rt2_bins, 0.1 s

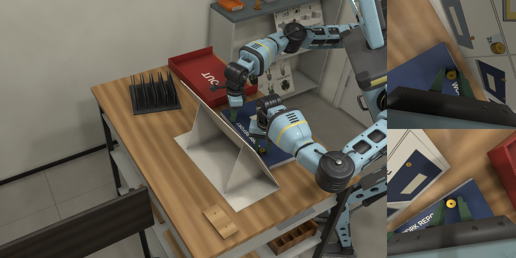R 615 48 42, 0 0 -100, 19 -98 0, 29. L 498 231 40, -2 1 -100, 99 -13 -2, 30. Base. Camera 645 1238 1020, 8 -74 -66, -99 -11 0

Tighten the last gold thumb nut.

0 127 128 128 128 127 169 188 128 128 128 128 128 169 186 128 128 128
